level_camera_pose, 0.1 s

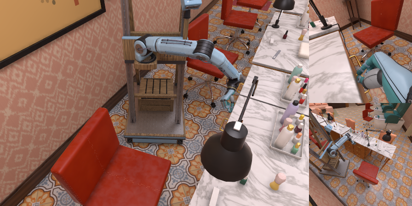R 492 1040 1014, 26 67 -69, -93 0 -36, 0, tips 11 42 123, 16 56 125, 6 43 75, -10 40 66, -21 39 59. Camera 1201, -1 69 72, 100 1 0
R623760503526567431407500464000t500500500i500500500m500500500r500500500l500500500

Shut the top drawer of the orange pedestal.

R623760503526567430407500464003t510489503i500500499
